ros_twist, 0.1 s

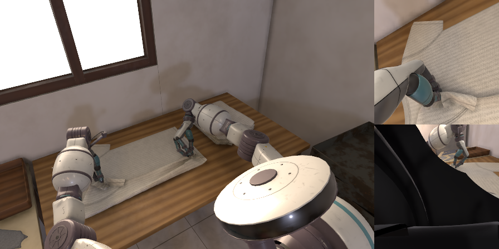R 834 -203 37, -67 0 -74, 6 100 -6, 0, tips 20 51 153, 31 60 154, 6 66 154. L 909 249 39, -56 -10 -82, -81 -14 57, 0, tips 20 -46 153, 30 -62 155, 7 -62 153. Base. Camera -66 318 962, 71 -40 -58, -52 -86 -3

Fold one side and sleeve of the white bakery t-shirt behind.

right_twist: {linear: {x: 0.000, y: 0.000, z: 0.000}, angular: {x: 0.00, y: 0.00, z: 0.00}}
right_gripper: {position: 0.000}
right_thumb: {thumb_x: -0.020, thumb_y: -0.200, thumb_z: 0.065}
right_index: {index_x: 0.012, index_y: 0.164, index_z: 0.051}
right_middle: {middle_x: -0.004, middle_y: 0.119, middle_z: 0.023}
left_twist: {linear: {x: 0.000, y: 0.000, z: 0.000}, angular: {x: 0.00, y: 0.00, z: 0.00}}
left_gripper: {position: 0.000}
left_thumb: {thumb_x: -0.015, thumb_y: 0.180, thumb_z: 0.060}
left_index: {index_x: 0.010, index_y: -0.165, index_z: 0.050}
left_middle: {middle_x: -0.005, middle_y: -0.113, middle_z: 0.023}
cmd_vel: {linear: {x: 0.000, y: 0.000}, angular: {z: 0.00}}
